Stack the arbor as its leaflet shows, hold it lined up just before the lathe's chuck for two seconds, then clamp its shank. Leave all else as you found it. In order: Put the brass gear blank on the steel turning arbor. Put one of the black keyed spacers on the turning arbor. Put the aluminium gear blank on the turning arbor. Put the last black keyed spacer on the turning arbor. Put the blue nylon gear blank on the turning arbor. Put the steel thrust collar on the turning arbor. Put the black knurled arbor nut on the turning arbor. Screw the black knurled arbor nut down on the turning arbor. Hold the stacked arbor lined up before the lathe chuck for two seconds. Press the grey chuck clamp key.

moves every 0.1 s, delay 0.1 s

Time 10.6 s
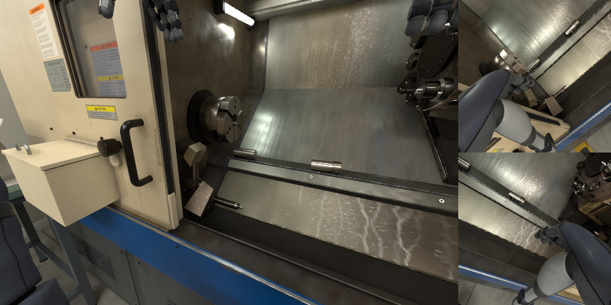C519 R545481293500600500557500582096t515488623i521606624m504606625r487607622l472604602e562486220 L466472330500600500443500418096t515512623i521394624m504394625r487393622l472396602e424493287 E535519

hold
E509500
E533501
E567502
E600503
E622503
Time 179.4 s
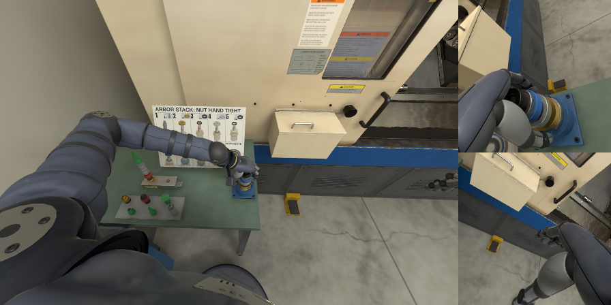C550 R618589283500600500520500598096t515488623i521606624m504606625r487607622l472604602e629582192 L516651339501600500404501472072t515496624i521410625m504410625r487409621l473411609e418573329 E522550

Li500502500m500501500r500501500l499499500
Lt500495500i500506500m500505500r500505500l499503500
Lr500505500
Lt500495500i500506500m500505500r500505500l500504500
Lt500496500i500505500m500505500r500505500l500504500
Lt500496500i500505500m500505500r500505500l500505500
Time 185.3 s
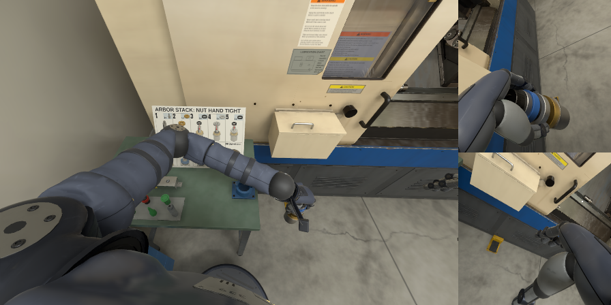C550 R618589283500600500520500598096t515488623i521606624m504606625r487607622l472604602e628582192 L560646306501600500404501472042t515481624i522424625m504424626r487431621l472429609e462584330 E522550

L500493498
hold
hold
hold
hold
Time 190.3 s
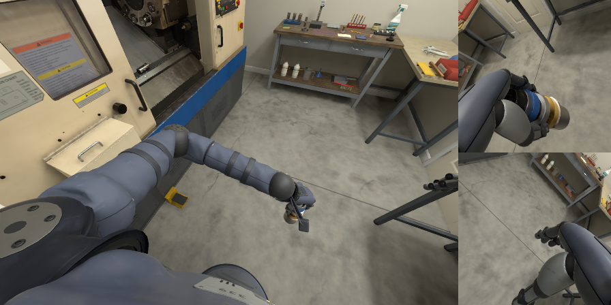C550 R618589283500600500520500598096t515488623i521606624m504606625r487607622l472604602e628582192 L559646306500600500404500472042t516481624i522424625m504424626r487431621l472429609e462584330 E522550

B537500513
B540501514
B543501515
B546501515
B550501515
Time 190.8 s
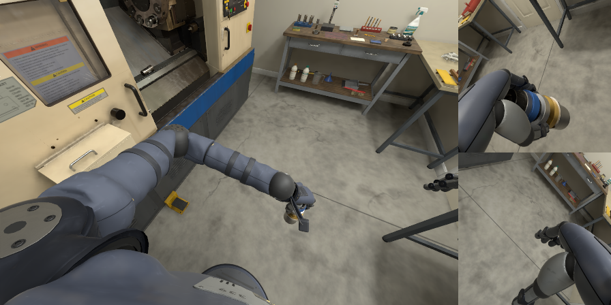C550 R618589283500600500520500598096t515488623i521606624m504606625r487607622l472604602e628582192 L559646306500600500404500472042t515481624i522424625m504424626r487431621l472429609e461584330 E522550

B553501517
B555501518
B558501519
B560501520
R498499500 B562501521
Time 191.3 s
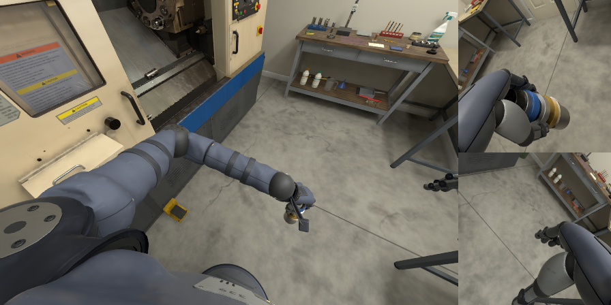C550 R618589283500600500520500598096t515488623i521606624m504606625r487607622l472604602e628582192 L559646306500600500404500472042t516481624i522424625m504424626r487431621l472429609e461584330 E522550

B565501522
B567501522
B569501523
B570502524
B572502525
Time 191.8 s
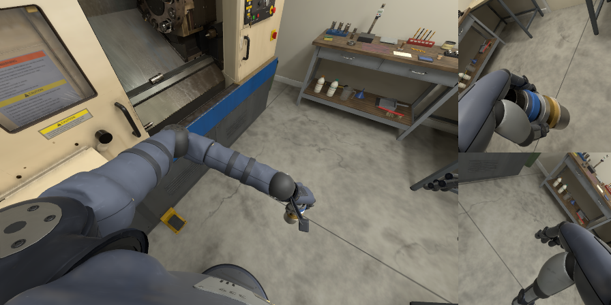C550 R618589283500600500520500598096t515488623i521606624m504606625r487607622l472604602e628582192 L559646306500600500404500472042t516481624i522424625m504424626r487431621l472429609e461584330 E522550

B573502524
B575502523
B575502524
B576502524
B577502525
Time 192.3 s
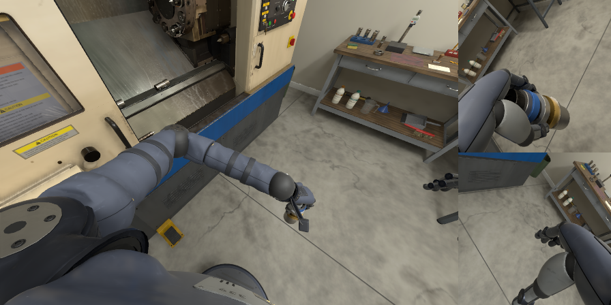C550 R618589283500600500520500598096t515488623i521606624m504606625r487607622l472604602e628582192 L559646306500600500404500472042t515481624i522424625m504424626r487431621l472429609e461584330 E522550

L498493499 B577502525
B577502525
B577502525
B577502526
B577502525
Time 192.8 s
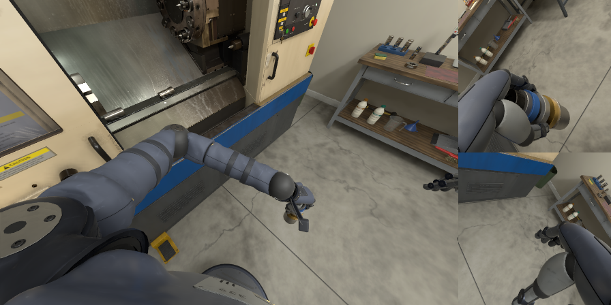C550 R618589283500600500520500598096t515488623i521606624m504606625r487607622l472604602e628582192 L559646306500600500404500472042t515481624i522424625m504424626r487431621l472429609e461584330 E522550

B576502525
B575502525
B574502524
B573502523
B572502523
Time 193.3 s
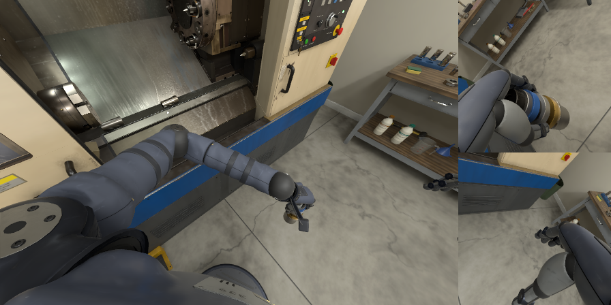C550 R618589283500600500520500598096t515488623i521606624m504606625r487607622l472604602e628582192 L559646306500600500404500472042t515481624i522424625m504424626r487431621l472429609e461584330 E522550

B570502523
B568502522
B567502521
B565501520
B562501520
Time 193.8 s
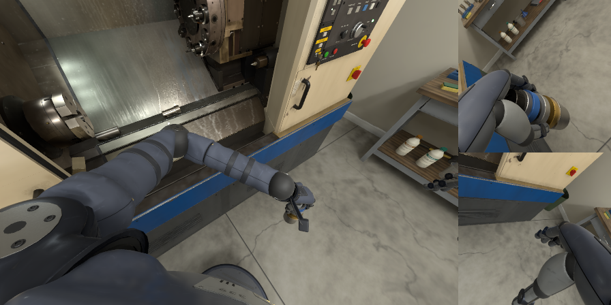C550 R618589283500600500520500598096t515488623i521606624m504606625r487607622l472604602e628582192 L559646306500600500404500472042t515481624i522424625m504424626r487431621l472429609e461584330 E522550

B560501520
B558501520
B555501518
L499493498 B552501518
B549501516
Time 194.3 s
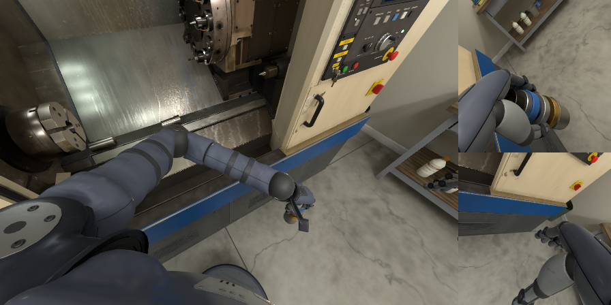C550 R618589283500600500520500598096t515488623i521606624m504606625r487607622l472604602e628582192 L559646306500600500404500472042t515481624i522424625m504424626r487431621l472429609e461584329 E522550

B546501515
B543501514
B540501513
B536501511
B533501510
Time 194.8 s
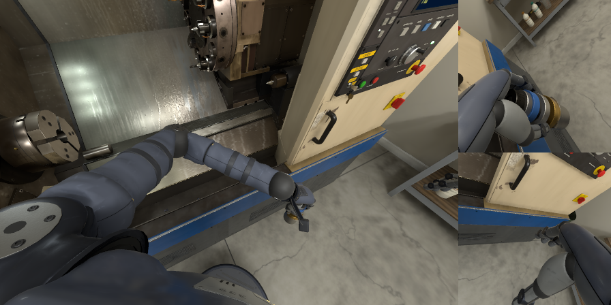C550 R618589283500600500520500598096t515488623i521606624m504606625r487607622l472604602e628582192 L559646306500600500404500472042t515481624i522424625m504424626r487431621l472429609e461584329 E522550

B529501508
B526500507
B522500505
B518500505
B515500505
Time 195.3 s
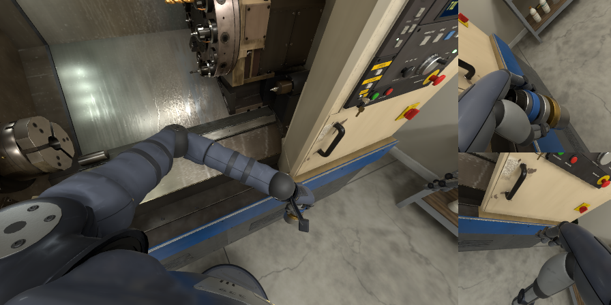C550 R618589283500600500520500598096t515488623i521606624m504606625r487607622l472604602e628582192 L559646306500600500404500472042t515481624i522424625m504424626r487431621l472429609e461584329 E522550

B511500505
B507500504
hold
hold
hold
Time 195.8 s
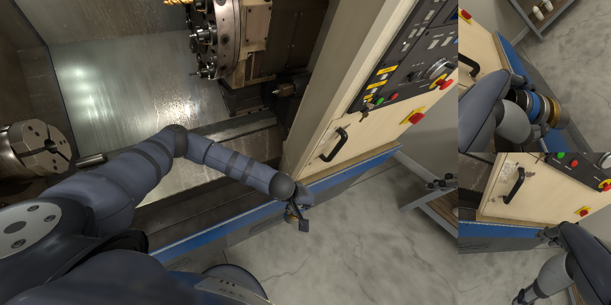C550 R618589283500600500520500598096t515488623i521606624m504606625r487607622l472604602e628582192 L559646306500600500404500472042t515481624i522424625m504424626r487431621l472429609e461584329 E522550

R499499497
hold
hold
hold
hold
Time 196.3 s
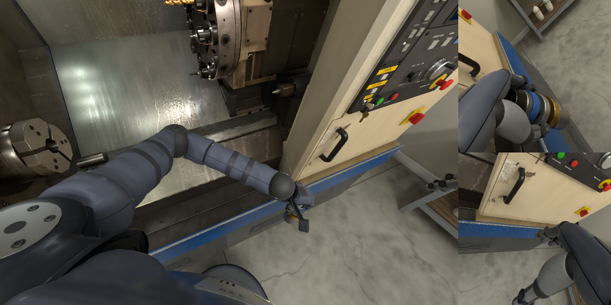C550 R618589283500600500520500598096t515488623i521606624m504606625r487607622l472604602e628582192 L559646306500600500404500472042t515481624i522424625m504424626r487431621l472429609e462584330 E522550

hold
R499490506507498500500 L489491504500500501500
R498482514513496501500 L478489510499500503500
R497477518516495502500 L467487516499500504500
R497475520518495502500 L462485518499501505500
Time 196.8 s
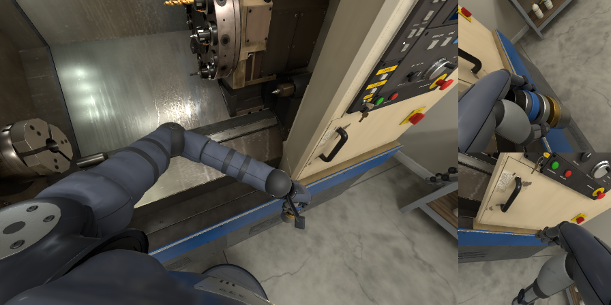C550 R618586287499600509517491598096t515488623i521606624m504606625r487607622l472604602e627584193 L555645308498600499404498472042t516481624i522424625m504424626r487431621l472429609e457583331 E522550

R498474521519495501500 L457484520499501506500e465477508
R499476521519494502500 L456484521498501506500e463475506
R499476520519494502500 L455484521498500506500e462476503
R499476520519495502500 L455484522499500506500e464474501
R499476521519495502500 L455484522499501507500e464474499
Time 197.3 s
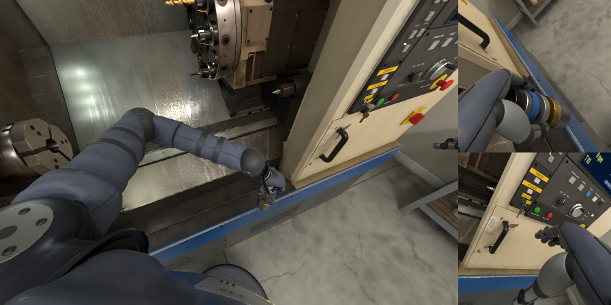C550 R618572300493591541508459591096t515488623i521606624m504606625r487607622l472604602e625593199 L533641319488599497405488473042t516481624i522424625m504423626r487431621l472429609e438573334 E522550

R499476521519495502500 L455483522498501507500e464476496
R499476521519495502500 L455484522498501507500e466479493
R499477521519494501500 L456484522498500506500e466482490
R500477521519494501500 L456484522498500506500e469482489
R500477521519495502500 L456484522499500507500e470485488
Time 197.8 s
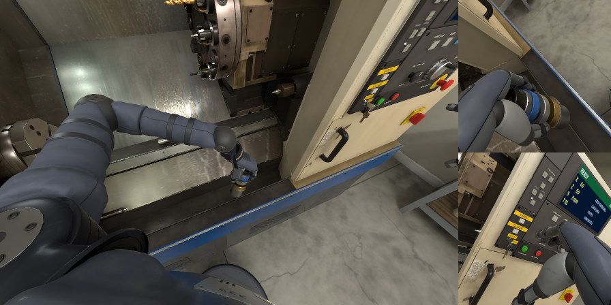C550 R617559313484571568502431572096t515488623i521606624m504606625r487607622l472604602e621601209 L508635331477597494406476475042t516480624i522424625m504423627r487431621l472429609e419562330 E522550

R500478521519495502500 L455485522499501507500e473486487
R500477521519495502500 L456484522498501507500e473487486
R500477521519495502500 L456484522498500507500e476488486
R500477521519494502500 L457484521499500507500e478490486
R500477522519494502500 L457484521499501507500e482492487
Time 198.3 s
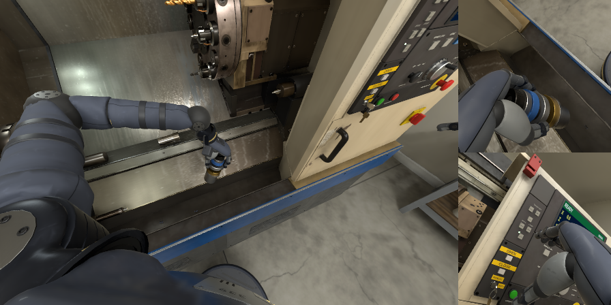C550 R617546326474544586498411545096t515488623i521606624m504606625r487607622l472604602e615607225 L484630343466594491409465477042t516480624i522423625m504422627r487431622l472429609e404556323 E522550

R500478522519495502500 L457485521498501507500e483493487
R500478522519495502500 L457485522498500507500e487493489
R500479521518495502500 L456484522499500507500e488492490
R501481518516496501500 L456485520499501508500e490493492
R501485513513497501500 L456485518498501509500e492496494
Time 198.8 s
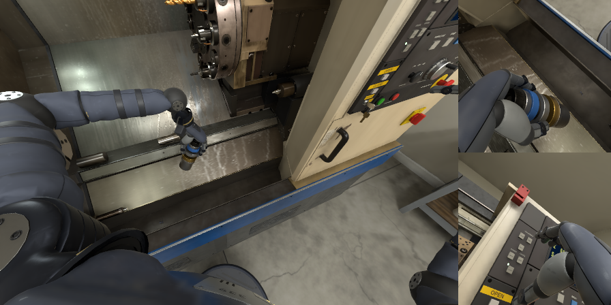C550 R616533340464511592499401512096t515488623i521606624m504606625r487607622l472604602e604608248 L459624355455589489414454479042t516479624i522422625m504422627r487431622l472429609e395552315 E522550

R501491506507498501500 L456486515497500510500i499525494r500505499e495497495
L456486514497500511500e496496496
R502499496501500500500 L457486511498500512500e498496498
L459487509497500513500r501501500e499495498
L460489507497499514500e501497501
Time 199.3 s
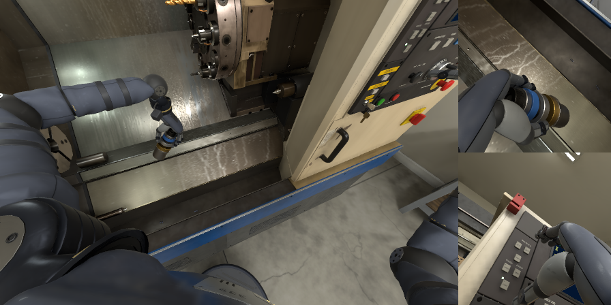C550 R616529344461500592500400500096t515488623i521606624m504606625r487607622l472604602e600605256 L434620364441579485423439482042t516478624i522422626m504421627r487433621l472429609e391551312 E522550

L460490506497499516500e502498502
L459491503496499517500e502498502
L459491502496499517500e502499502
L459492500496499518500e503499503
L459492498496499519500e503499503
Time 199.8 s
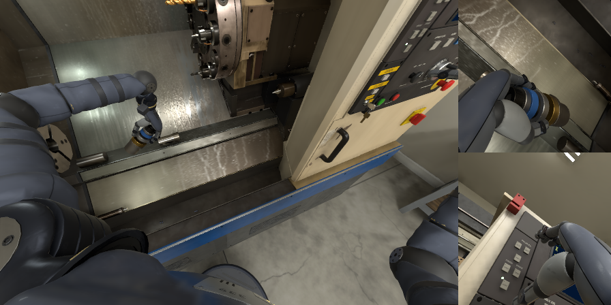C550 R616529344461500592500400500096t515488623i521606624m504606625r487607622l472604602e600605256 L410617367423560479442420486042t517476624i522420626m504420627r487432622l472429609e391550312 E522550

L459492498495499519500e503500503
L459493499495499519500e504502504
L459494499495499519500e504502504
L458493498496499519500e504502504
L460493497496499519500e504503504
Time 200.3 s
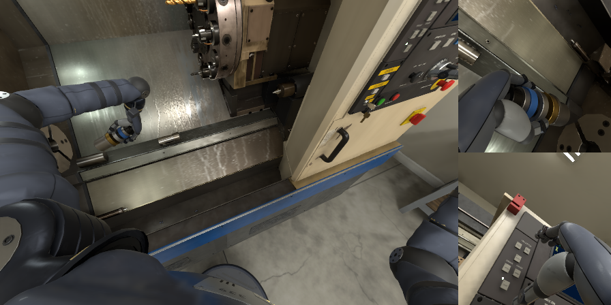C550 R616529344461500592500400500096t515488623i521606624m504606625r487607622l472604602e600605256 L386615367409531473470405492041t517475624i522419625m504419627r487432622l472429609e392551313 E522550

L464494497496500517500e504503506
L471494498496500514500
L479493498497500512500
L490494498
L498494497
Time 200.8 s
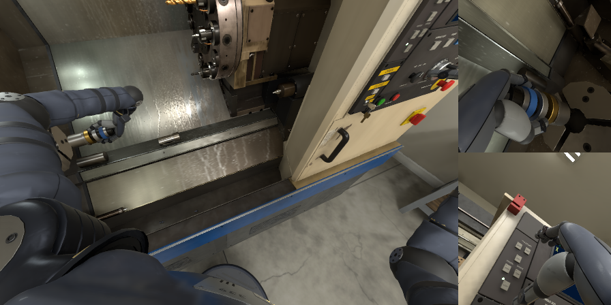C550 R616528344461500592500400500096t515488623i521606624m504606625r487607622l472604602e601605256 L367613367405506471494400498041t518474623i522418625m504418627r487431622l472429609e394553315 E522550

hold
hold
hold
L502495498499500503500
R503500496
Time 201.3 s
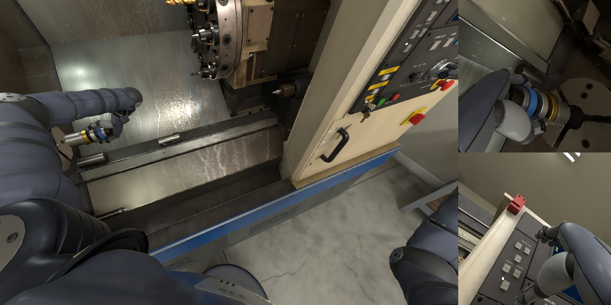C550 R616528344461500592500400500096t515488623i521606624m504606625r487607622l472604602e600605257 L366613367404504471496400499041t518474623i522418625m504418627r487431622l472429609e394553315 E522550

R505500495 L502495498
R505499494
R504499495
hold
hold
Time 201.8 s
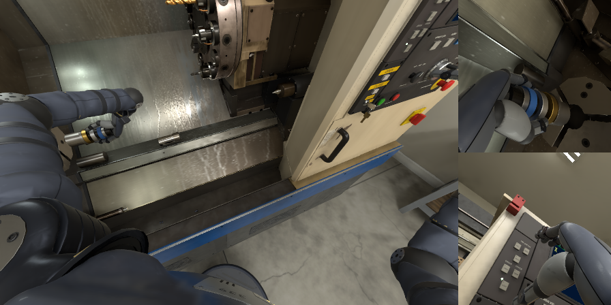C550 R617528343461500592500400500096t515488623i521606624m504606625r487607622l472604602e601605256 L366613367404503471497400499041t518474623i522418625m504418627r487431622l472429609e395553315 E522550

L496494493500500502500
L490494489
L487493487
L489494489
L490494491
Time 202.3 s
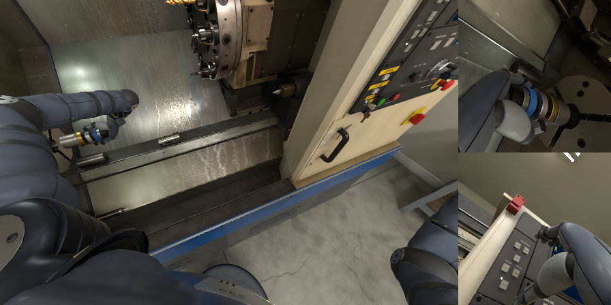C550 R617528343461500592500400500096t515488623i521606624m504606625r487607622l472604602e601605256 L362612364404503471497400499041t518474623i522418625m504418627r487431622l472429609e391553312 E522550

L492494494
L497494496
hold
hold
hold
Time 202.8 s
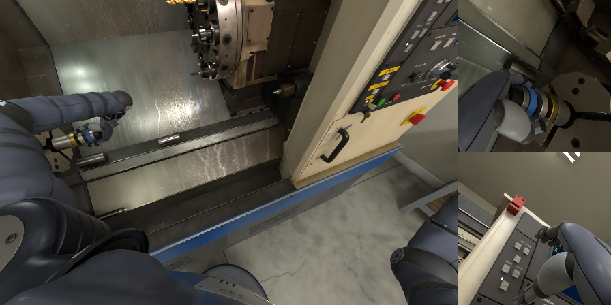C550 R617528343461500592500400500096t515488623i521606624m504606625r487607622l472604602e601605256 L358612362404503471497400499041t518474623i522418625m504418627r487431622l472429609e389553309 E522550

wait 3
L504493497
L505493496
hold
hold
L502494498
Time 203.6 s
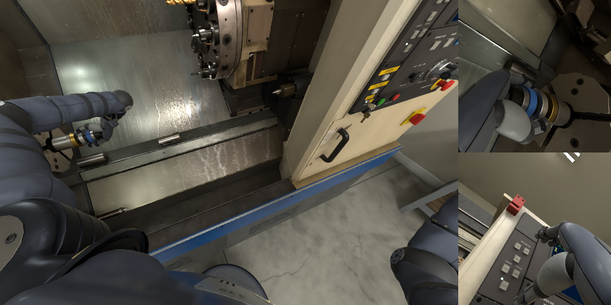C550 R617528343461500592500400500096t515488623i521606624m504606625r487607622l472604602e601605256 L359612361404503471497400499041t518474623i522418625m504418627r487431622l472429609e389553309 E522550

hold
L501495499
L500496499
L500496499
hold
hold
